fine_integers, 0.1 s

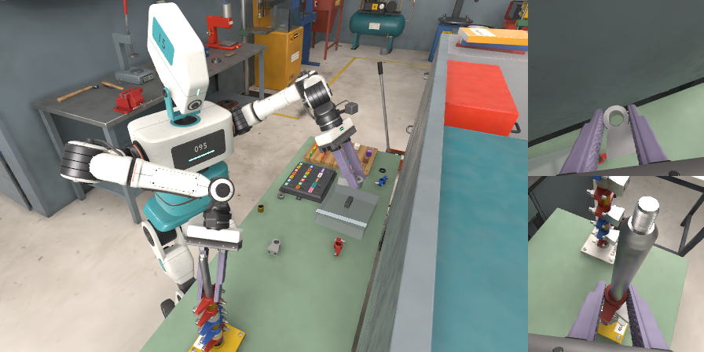R 541 -244 242, 37 -46 -81, -79 -62 0, 31. L 614 221 402, 58 9 -81, 16 -99 0, 35. Base. Camera 967 -444 917, -61 54 -58, 67 75 0
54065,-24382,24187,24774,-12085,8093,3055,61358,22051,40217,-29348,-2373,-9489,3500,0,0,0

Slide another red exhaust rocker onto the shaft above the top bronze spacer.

54069,-24381,23770,24757,-12084,8082,5655,61315,22081,40241,-29354,-2378,-9489,0,-2,-1,-2
